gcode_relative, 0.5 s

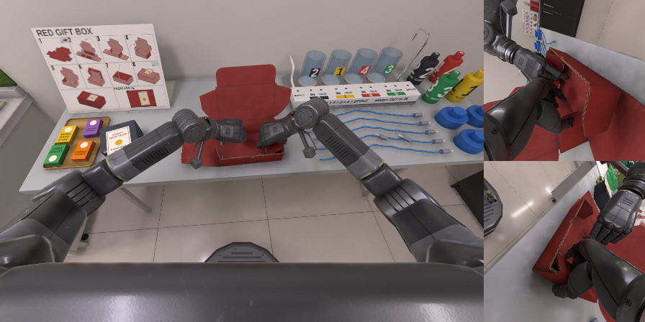R 483 -105 882, 33 -10 -94, -7 99 -13, 42, tips 14 7 124, 14 84 125, 6 44 75, -10 41 66, -21 39 59. L 503 24 907, 61 -6 -79, 10 99 0, 22, tips 15 -21 124, 15 -72 125, 6 -43 74, -10 -40 66, -21 -40 59. Base. Head 0 58. Camera 59 -1 1456, 53 0 -85, 0 -100 0

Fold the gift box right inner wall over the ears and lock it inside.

T1 G91 G1 X0.1 Y-0.4 Z-0.1 A0.0 B0.0 C0.0 S25.6
T1 M100 (thumb) 0.9 2.4 0.0
T1 M100 (index) 0.8 -2.2 0.2
T1 M100 (middle) -0.7 -0.3 -1.5
T2 G91 G1 X16.7 Y-8.5 Z-1.0 A0.0 B0.0 C0.0 S20.6
